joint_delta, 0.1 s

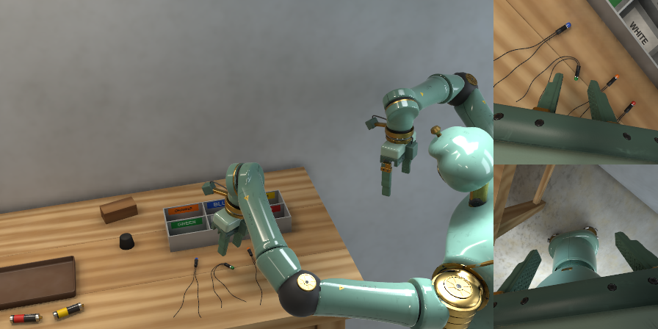R joints 150 34 -85 113 -96 124 -139, 449 -114 108, 0 0 -100, 0 -100 0, 110. L joints 130 42 -78 79 130 -124 69, 692 284 73, 28 0 -96, -19 -98 -5, 38. Torso joints 68. Camera -180 1433 1174, 49 -70 -52, -83 -55 -5

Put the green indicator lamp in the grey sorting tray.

R498500499500500499500500 L498500500500499501500500
